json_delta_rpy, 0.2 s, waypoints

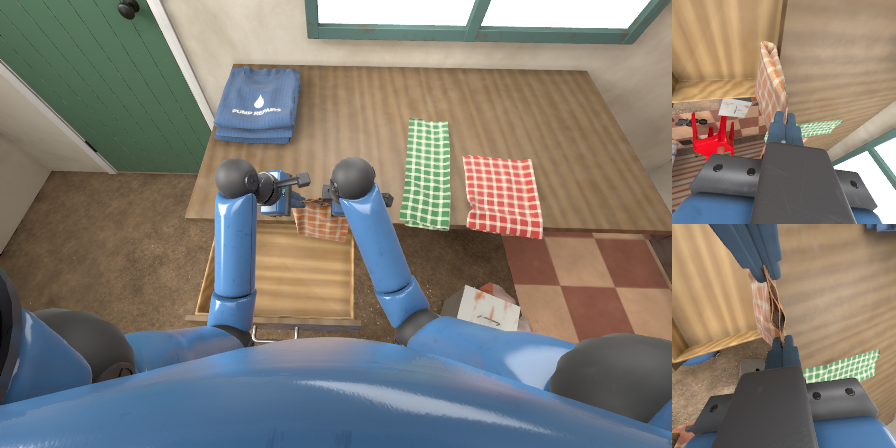R 490 13 971, 36 12 -93, 93 1 36, 4. L 488 113 971, 34 -37 -86, 93 1 36, 4. Base. Camera 95 3 1595, 47 2 -88, 4 -100 0

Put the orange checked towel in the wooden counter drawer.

{"right": {"position": {"x": 2.5, "y": -0.9, "z": -18.2}, "rotation": {"roll": -0.1, "pitch": 1.5, "yaw": 0.0}, "grip": 0.00}, "left": {"position": {"x": 2.6, "y": 0.1, "z": -18.2}, "rotation": {"roll": -0.1, "pitch": 2.0, "yaw": 0.0}, "grip": 0.00}, "base": {"forward": -0.1, "left": 0.0, "turn_left": 0.0}}
